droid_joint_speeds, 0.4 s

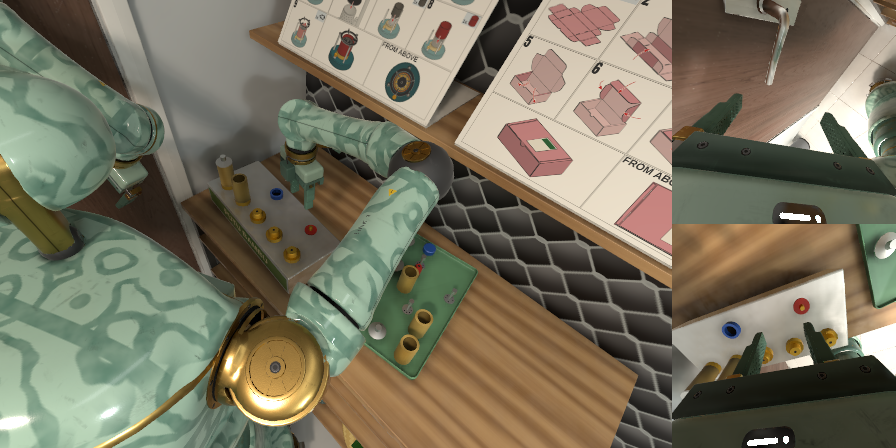R joints 117 21 -112 91 133 -89 128, 514 -84 174, 0 0 -100, -60 -80 0, 54. L joints 159 20 -131 138 156 -108 103, 310 251 283, 2 67 -74, -25 -72 -65, 110. Torso joints 291. Base. Camera -32 -308 772, 63 15 -76, 32 -94 8

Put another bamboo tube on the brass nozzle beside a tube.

[-0.04, 0.60, -0.17, 0.40, -0.28, 0.14, 0.07, 0.51, 0.00, 0.00, 0.00, 0.00, 0.00, 0.00, 0.00, 0.00, -0.001, 0.000, 0.000, 0.000]
